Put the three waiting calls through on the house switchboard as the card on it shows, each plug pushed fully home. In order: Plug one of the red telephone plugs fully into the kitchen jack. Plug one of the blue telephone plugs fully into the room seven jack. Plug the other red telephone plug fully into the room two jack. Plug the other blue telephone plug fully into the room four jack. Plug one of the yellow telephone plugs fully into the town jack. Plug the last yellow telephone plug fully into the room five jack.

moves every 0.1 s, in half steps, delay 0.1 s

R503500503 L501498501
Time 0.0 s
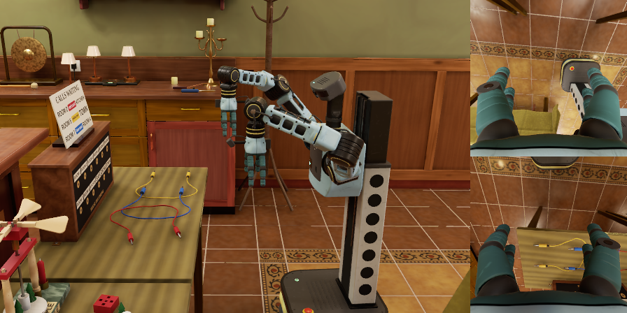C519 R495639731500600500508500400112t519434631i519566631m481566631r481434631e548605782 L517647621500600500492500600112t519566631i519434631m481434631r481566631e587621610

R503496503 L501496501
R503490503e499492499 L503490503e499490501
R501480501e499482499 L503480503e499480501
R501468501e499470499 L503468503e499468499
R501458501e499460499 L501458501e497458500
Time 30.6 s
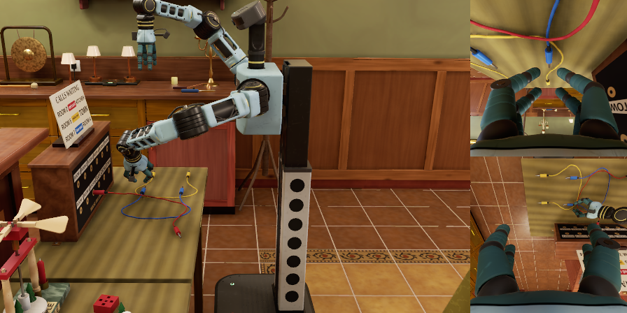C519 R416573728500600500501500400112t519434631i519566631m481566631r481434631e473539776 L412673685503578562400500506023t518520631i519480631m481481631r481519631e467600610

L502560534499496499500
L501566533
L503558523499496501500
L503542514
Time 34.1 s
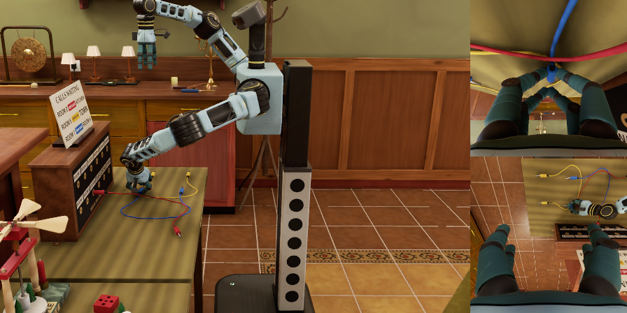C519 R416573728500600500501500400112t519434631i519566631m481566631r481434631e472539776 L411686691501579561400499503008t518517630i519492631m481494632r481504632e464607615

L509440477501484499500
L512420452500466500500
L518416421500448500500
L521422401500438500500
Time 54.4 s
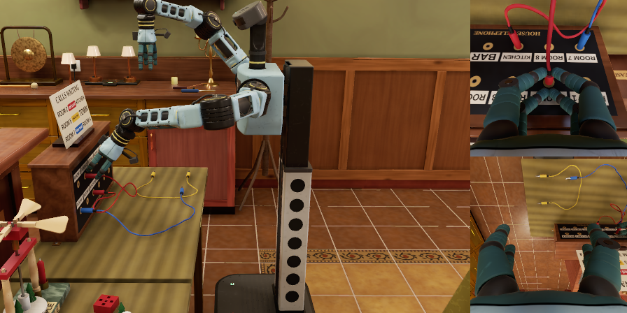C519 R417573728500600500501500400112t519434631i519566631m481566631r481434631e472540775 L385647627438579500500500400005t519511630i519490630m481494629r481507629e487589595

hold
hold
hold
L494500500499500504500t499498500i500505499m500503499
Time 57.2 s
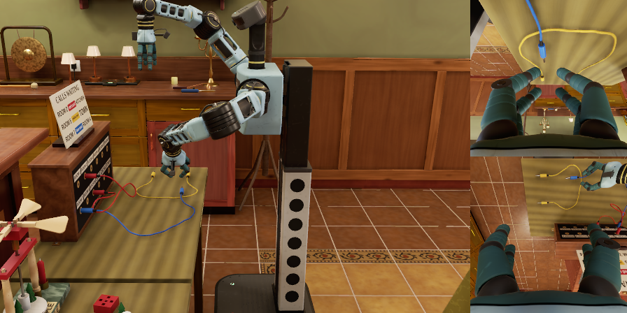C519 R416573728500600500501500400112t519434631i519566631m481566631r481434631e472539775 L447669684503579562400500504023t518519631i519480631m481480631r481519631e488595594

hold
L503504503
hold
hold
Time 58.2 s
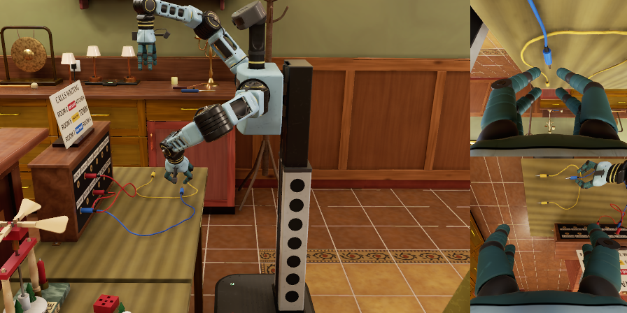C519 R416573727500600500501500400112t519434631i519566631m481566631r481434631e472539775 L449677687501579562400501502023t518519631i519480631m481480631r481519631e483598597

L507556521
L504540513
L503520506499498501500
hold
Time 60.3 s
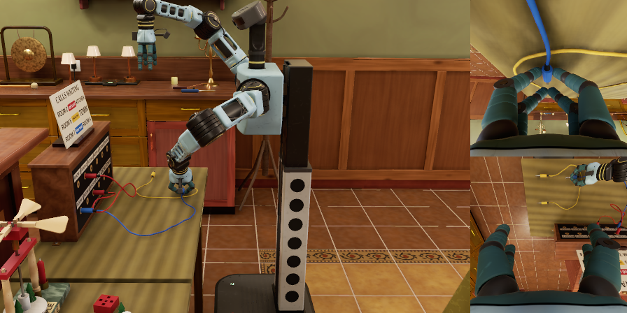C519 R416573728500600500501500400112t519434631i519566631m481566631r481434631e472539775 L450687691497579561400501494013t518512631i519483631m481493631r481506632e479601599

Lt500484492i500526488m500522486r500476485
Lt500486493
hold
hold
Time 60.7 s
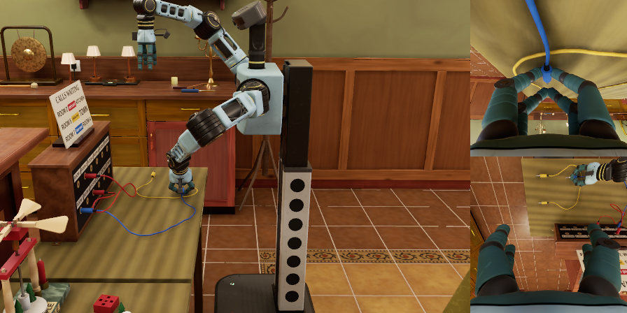C519 R416573728500600500501500400112t519434631i519566631m481566631r481434631e472539775 L450687691497579561400501494009t518510630i519484631m481494630r481504630e479601599

L500486500
L496468499501496501500
L485440493501482501500t500489495i500521491m500518490r500480489
L469422485500464500500t500494498i500514495m500511495r500487494
L452416474500446500500t500495499i500511496m500509496r500489495
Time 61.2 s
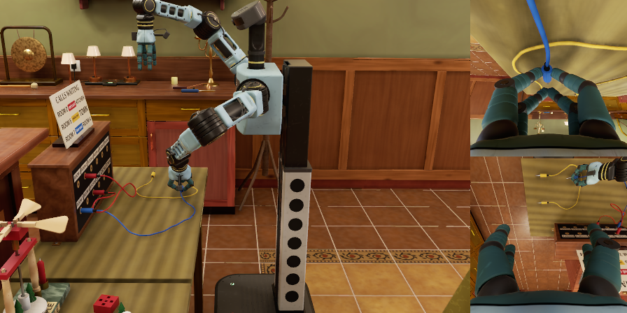C519 R416573728500600500501500400112t519434631i519566631m481566631r481434631e472539776 L447680690493579561401500488009t518510630i519485631m481494630r481505631e484598596

L437422467500436500500t500493498i500514495m500511495r500487494
L424430459500430500500t500491496i500516494m500514493r500484492
L419436456500428500500t500489495i500518492m500516491r500482490
L414438455500428500500t500487494i500520491m500519490r500480489
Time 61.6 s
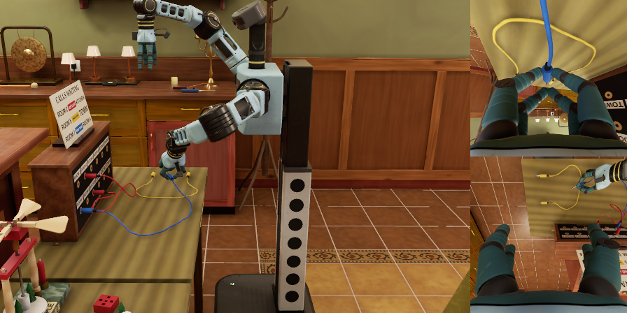C519 R416573727500600500501500400112t519434631i519566631m481566631r481434631e472539775 L436667683471579554413500451010t518511631i519485631m481494631r481504631e490595593

L416440454501428501500t500486493i500523489m500521488r500478487
L416442454500428503500i500524488m500522487r500477486
L416442454499428501500
L414444455500426500500
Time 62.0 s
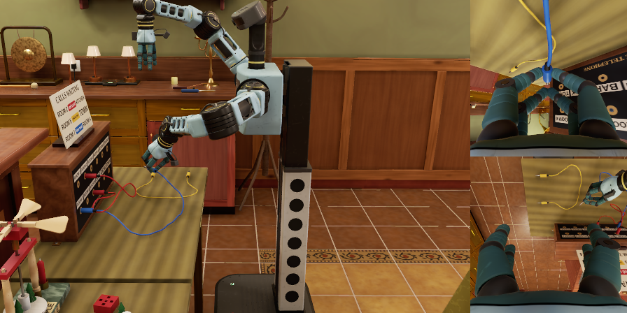C519 R416573727500600500501500400112t519434631i519566631m481566631r481434631e472539776 L420657674450579536441500419009t518510630i519485631m481494631r481504631e489594594

L413446456500426500500
L410454459500428500500e439482537
L410462465499432501500
L420478478499450501500
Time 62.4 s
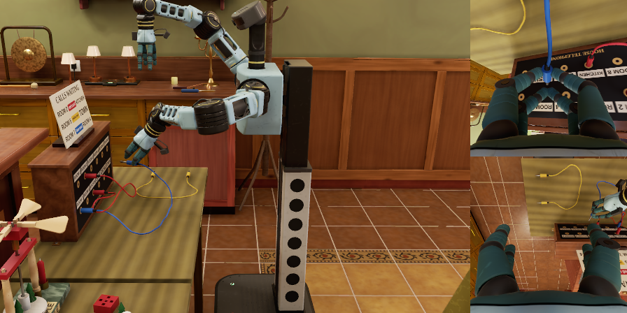C519 R416573727500600500501500400112t519434631i519566631m481566631r481434631e473540775 L404648666440579512481501402009t518510630i519485631m481494631r481504631e479591599

L437492489499470501500
L463500497
hold
L499500501t501489495i500521491m500518490r500481489
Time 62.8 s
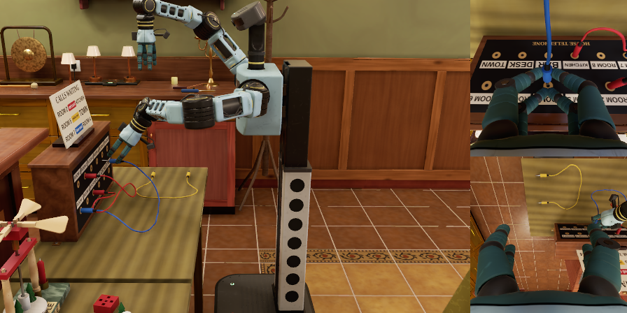C519 R416573728500600500501500400112t519434631i519566631m481566631r481434631e473540775 L393646663438579500500500400009t518510630i519485631m481494631r481504631e474591603

Lt501493498i500514495m500511494r500488494
Lt500495498i500511496m500509495r500490495
hold
hold
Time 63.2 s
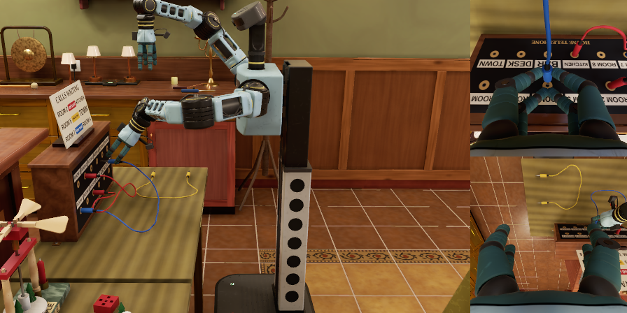C519 R416573728500600500501500400112t519434631i519566631m481566631r481434631e473540775 L393646663438579500499500400010t519511631i519485631m481493631r481504631e473591603

Lt500493497
hold
L496498504
L487498504500500497500
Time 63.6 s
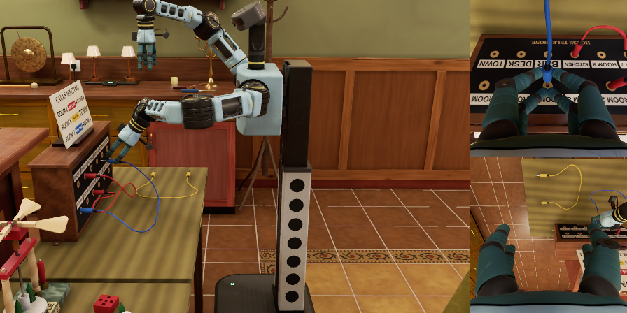C519 R416573728500600500501500400112t519434631i519566631m481566631r481434631e473540775 L393646663438579500499500400010t518511631i519485631m481493630r481504631e473591603

L482498504
L476498501
L472498502
L467498501
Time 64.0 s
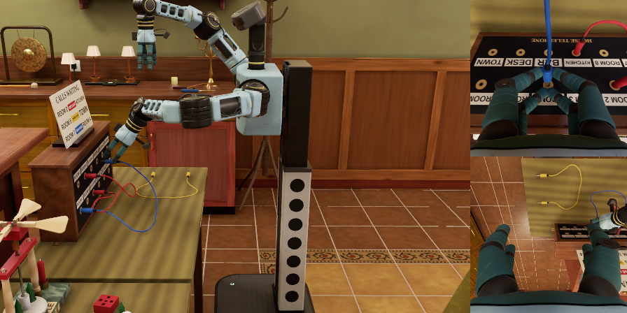C519 R416573728500600500501500400112t519434631i519566631m481566631r481434631e473540775 L389646663439580500499500400010t518511631i519485631m481493630r481504631e471591605

L477498503
L487498501i500512495m500511495r500489494
Lt500494498i500511496m500510496r500490495
Lt500493497i500512495m500511495r500489494
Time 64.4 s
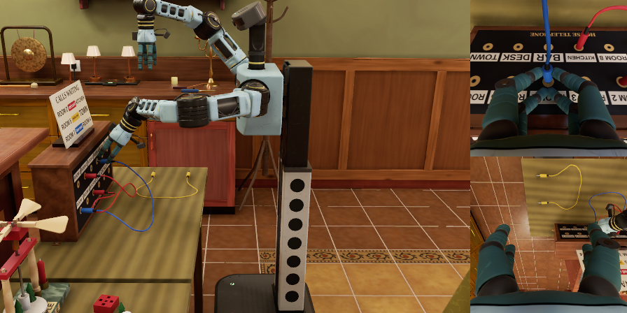C519 R417573728500600500501500400112t519434631i519566631m481566631r481434631e473540775 L385646663440580500499500400010t519511630i519485631m481493630r481504631e469591607

Lt500491496i500515494m500514493r500486493
Lt500493497i500512495m500511494r500489494
L499500501t500498499i500504498m500504498r500496498
L497500503t500501500i500499500m500499500r500501500
Lt500503500i500497500m500497500r500503500
Lt500505500i500495500m500495500r500505500
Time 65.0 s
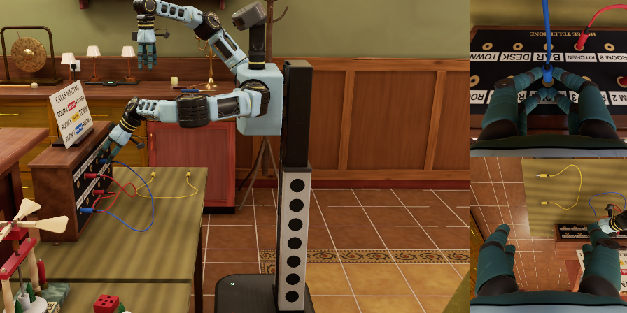C519 R417573728500600500501500400112t519434631i519566631m481566631r481434631e473540775 L385646663440580500499500400012t519512630i519484631m481491631r481505631e469591607

L504500501t500507500i500493500m500492500r500512500
L513500502500500503500i500497500m500492500
L525498503500500506500t500502500i500502500
L534500503500498506500
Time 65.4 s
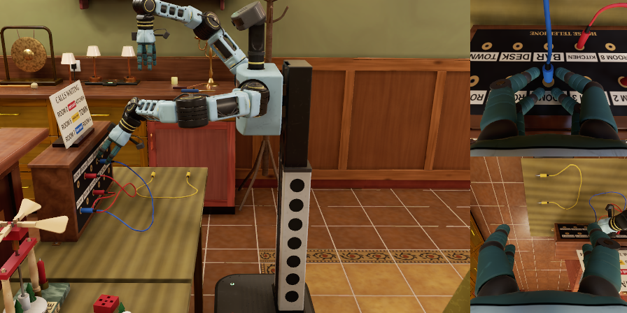C519 R416573728500600500501500400112t519434631i519566631m481566631r481434631e473540775 L385646663439579500499500400024t519519630i519479631m481484631r481515631e470591606

L528500503
L516500502
hold
hold
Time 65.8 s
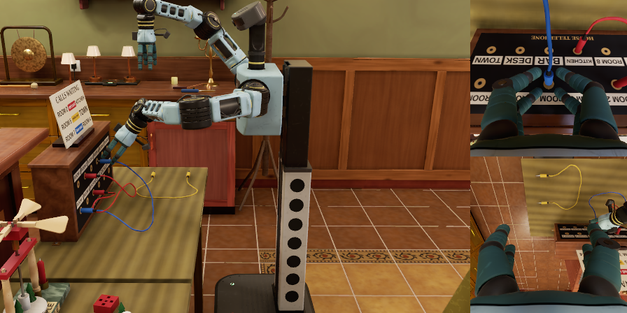C519 R416573728500600500501500400112t519434631i519566631m481566631r481434631e473540775 L389647663437578500500500400020t519518630i519482631m481482631r481518631e472592605

hold
hold
Lt500497500i500504500m500504500r500495500
L501498501
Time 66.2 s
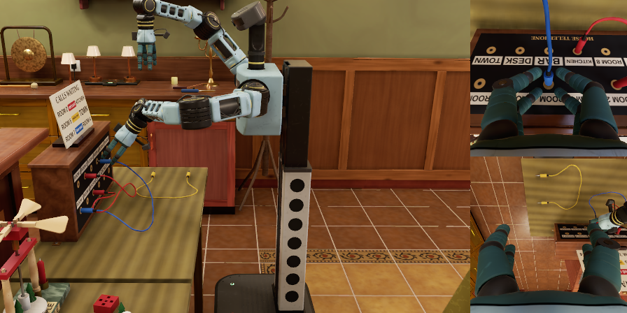C519 R416573728500600500501500400112t519434631i519566631m481566631r481434631e473540775 L389647663437578500500500400019t519518630i519483631m481482631r481517631e472592605

L499498501i500504500
Lt500497500i500504500m500504500r500496500
L499498501t500497500i500504500m500504500
L497498503t500497500
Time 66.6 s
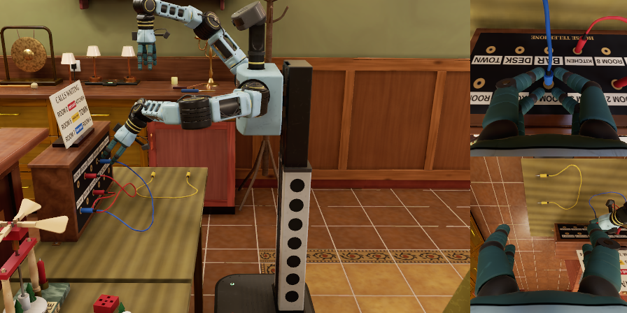C519 R416573728500600500501500400112t519434631i519566631m481566631r481434631e473540775 L389647663437578500500500400010t519514630i519488631m481487631r481512631e471592605

L491498503t500497500
L484498501t500497499i500506498m500506498r500493497
L479498501i500507497m500506497r500492497e487492513
L475500500
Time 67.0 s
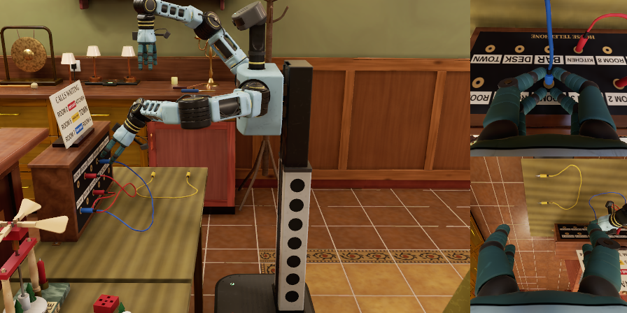C519 R417573728500600500501500400112t519434631i519566631m481566631r481434631e473540775 L387646663438578500500500400007t519512630i519490630m481492629r481507629e470591606

L470500501
L473504501t499497499i500505498
L480502500
hold
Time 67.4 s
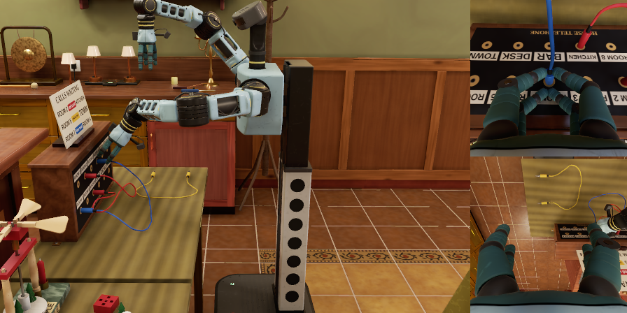C519 R417573728500600500501500400112t519434631i519566631m481566631r481434631e472540775 L385646664438579500500500400007t519513630i519490630m481492629r481506629e469591608

Li500506498
hold
hold
hold
L496502499t500498499i500504499m500502499r500498499
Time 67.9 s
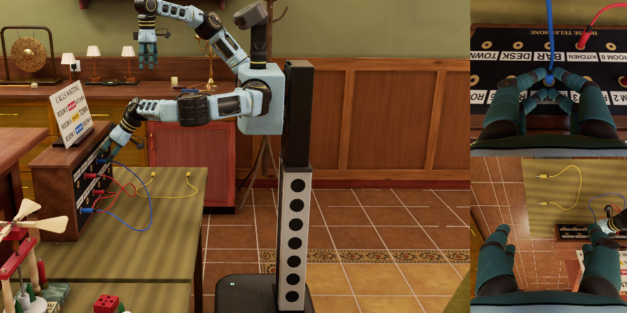C519 R417573728500600500501500400112t519434631i519566631m481566631r481434631e472540775 L385646664438579500500500400007t519513630i519490629m481492629r481506629e468591608

L506500500t500499500i500502500m500501500r500499500
L506500500t500501500i500499500m500499500r500501500
L508494500500502503500t500504500i500497500m500497500r500503500
L524480502500508503500t500505500i500495500m500495500r500505500
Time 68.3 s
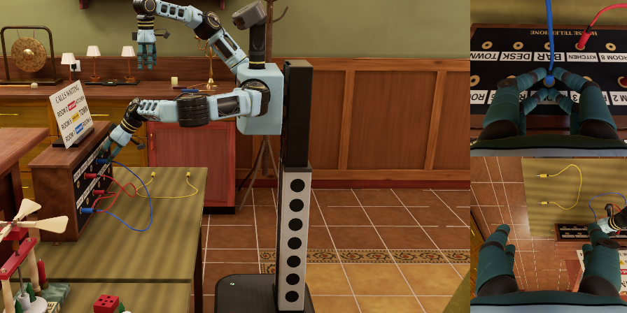C519 R416574728500600500501500400112t519434631i519566631m481566631r481434631e472540775 L385647664438578500500500400008t519513630i519489630m481491629r481506629e469591607

L547468508500516503500
L577466525500530500500i500496501m500494501r500508501
L596472547500544500500t499501501i500496501m500494501r500508501
L599492568499554499500t499501501m500495501r500507501
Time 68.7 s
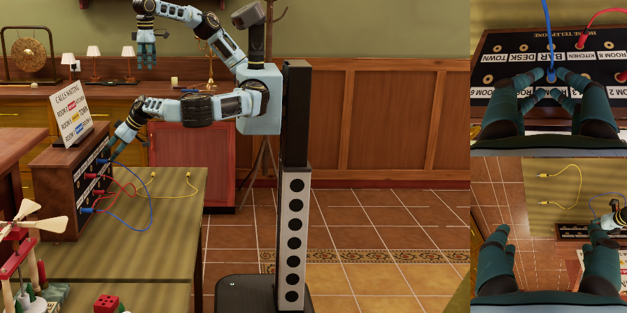C519 R416573728500600500501500400112t519434631i519566631m481566631r481434631e473539776 L394642666437578508488500401017t519518630i519484630m481486629r481513630e476590601

L596514582499556499500i500497501m500496501r500505501
L589530592500558497500t500501500m500497501e504506496
L586538595500558497500t500501500e494506503
L584540597501558499500i500499500
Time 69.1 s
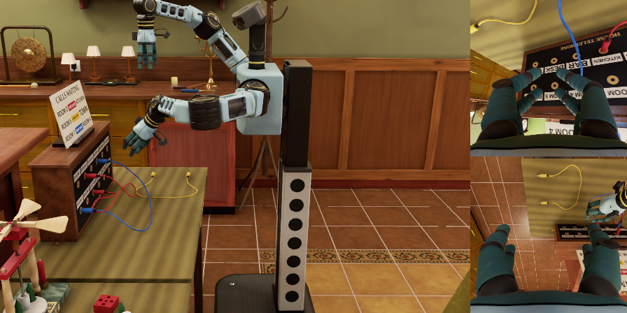C519 R416573727500600500501500400112t519434631i519566631m481566631r481434631e472539775 L410644680444578527456500410021t518519631i519482631m481482630r481518631e478591599

L585542596500558500500
L585540596500558500500
L585542596499558499500
L585540596500558497500
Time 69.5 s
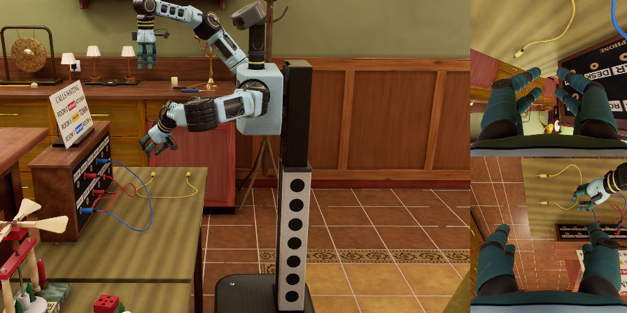C519 R416573728500600500501500400112t519434631i519566631m481566631r481434631e473540775 L425651697456578544428499430023t519520631i519481631m481481631r481519631e473593603

L585542596500558497500
L584542594501558499500e450512552
L584544594500558500500
L581550592500558500500
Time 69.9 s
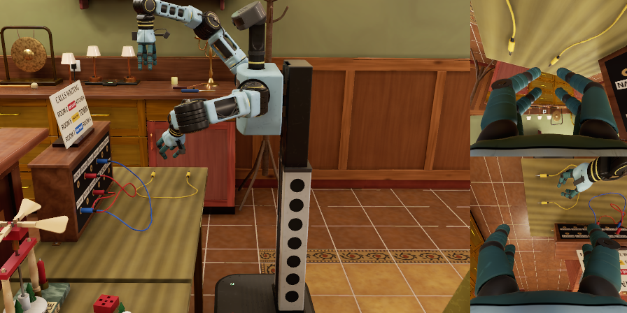C519 R416573728500600500501500400112t519434631i519566631m481566631r481434631e473539775 L439659714475579556409500459023t519520631i519481631m481481631r481519631e465596612

L575556586500556500500
L556562569500544500500
L535558547500528500500
L518540524500514500500
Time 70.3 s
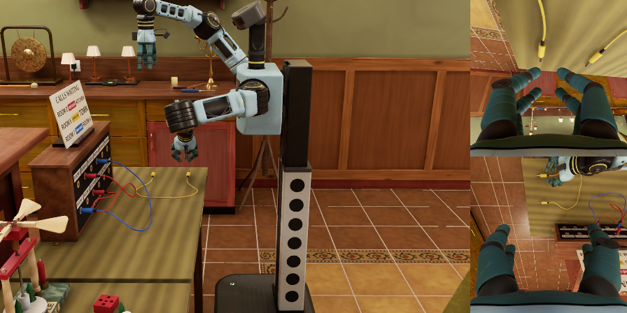C519 R416573728500600500501500400112t519434631i519566631m481566631r481434631e473539775 L451669728493579561401500489023t519520631i519481631m481481631r481519631e457600623

L510520510
hold
hold
hold
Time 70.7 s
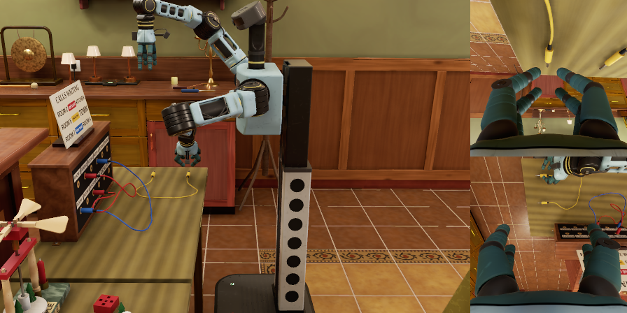C519 R416573728500600500501500400112t519434631i519566631m481566631r481434631e473539775 L453673730495579561400500492023t519520631i519481631m481481631r481519631e457602625

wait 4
L501500499
hold
hold
hold
L500520511500504500500
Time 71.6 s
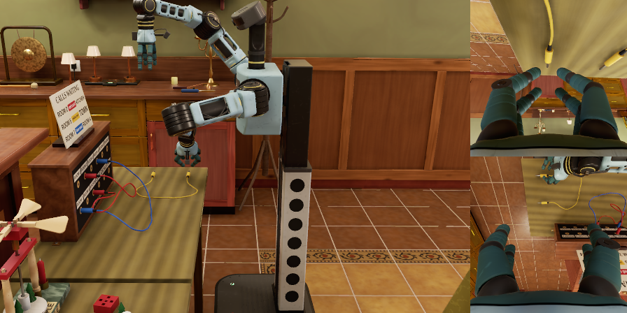C519 R416573728500600500501500400112t519434631i519566631m481566631r481434631e473539775 L452673730495579561400500492023t519520631i519481631m481481631r481519631e457602625

L498542521500508500500
L497562525500510500500
L497566525500510500500
L500556517
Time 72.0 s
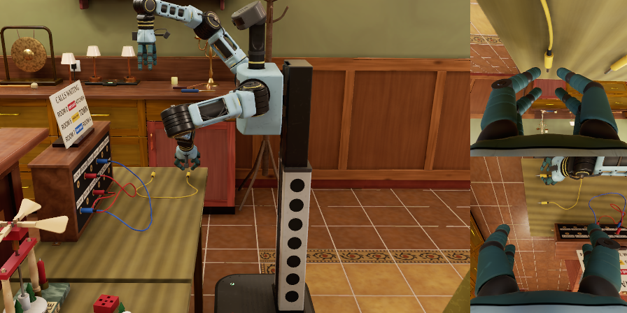C519 R416573728500600500501500400112t519434631i519566631m481566631r481434631e473539775 L452680733498579562400500497023t519520631i519481631m481481631r481519631e455606630

L501540510
L503522503
hold
hold
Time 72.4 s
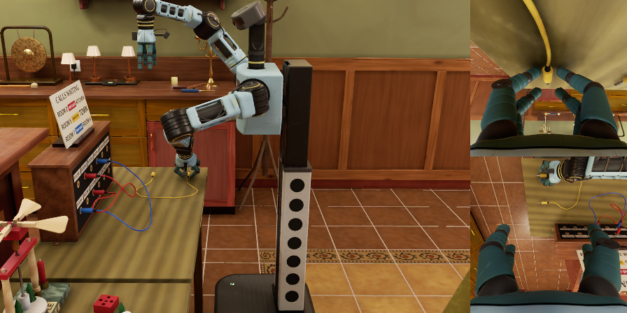C519 R416573728500600500501500400112t519434631i519566631m481566631r481434631e473539776 L452687735500579562400500499022t518520631i519481631m481481631r481519631e455609633

hold
Li500499501
hold
hold
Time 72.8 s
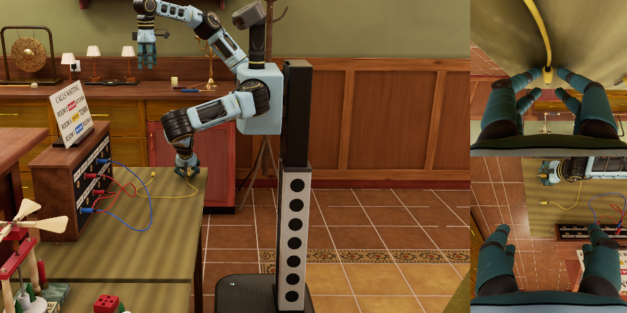C519 R416573728500600500501500400112t519434631i519566631m481566631r481434631e472539775 L452687735500579562400500499022t518520631i519481631m481481631r481519631e455609633

Lt500496500i500504500m500504500r500496500
hold
Lr500496500
Lt500496500i500504500m500504500r500496500
Lt500496500i500504500m500504500r500496500
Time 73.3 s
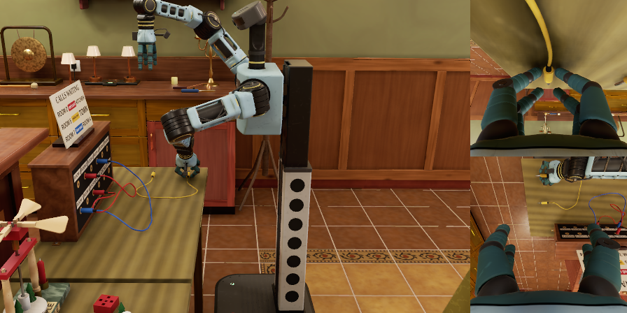C519 R417573728500600500501500400112t519434631i519566631m481566631r481434631e472539775 L452687735500579562400501499018t518516631i519482631m481485631r481515631e455609633

Lt500496500i500499500m500504500r500496500
Lt501495500m500504500r500496500
Lm500504500r500496500
Lt501495500m500504500r500496500
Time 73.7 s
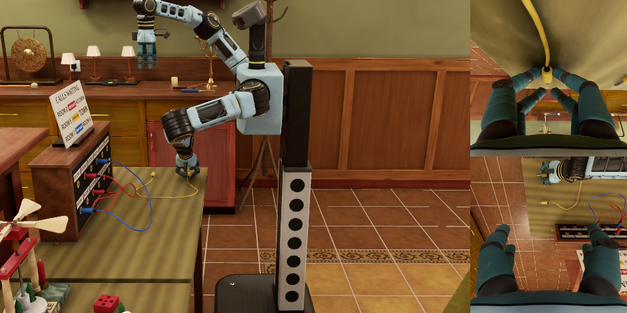C519 R416573728500600500501500400112t519434631i519566631m481566631r481434631e472539775 L452687735500579562400500499015t518512631i519481631m481489631r481510631e455609633

Lt500495500i500499500m500504500r500496500
Lt500495500m500504500r500496500
Lt501500500m500504500r500496500
Lt501495498i500509498m500507497r500493497
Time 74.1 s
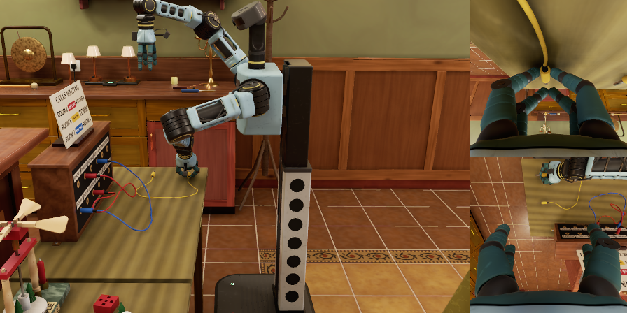C519 R416573728500600500501500400112t519434631i519566631m481566631r481434631e473539775 L452687735499579562400500499013t518509631i519480631m481493631r481507631e455609633

Lt501489495i500518494m500515492r500485492
Lt501484491i500525489m500522486r500478486
Lt501485492i500523490m500521487
Lt500485492i500523490m500521487r500479487
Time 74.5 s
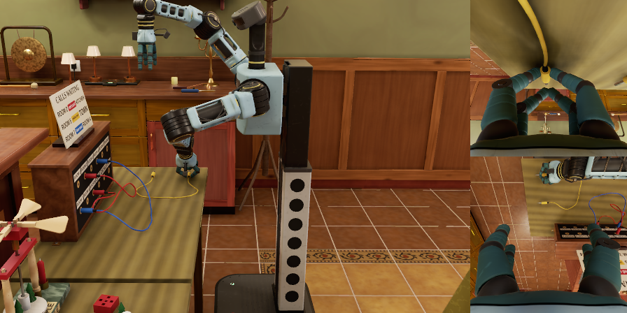C519 R416573728500600500501500400112t519434631i519566631m481566631r481434631e473539775 L452687735500579562400500499009t518507630i519482630m481495630r481505630e455609633

hold
hold
L500488500
L497472497500496500500
L482448487501482501500t501488495i500520492m500518490r500482490
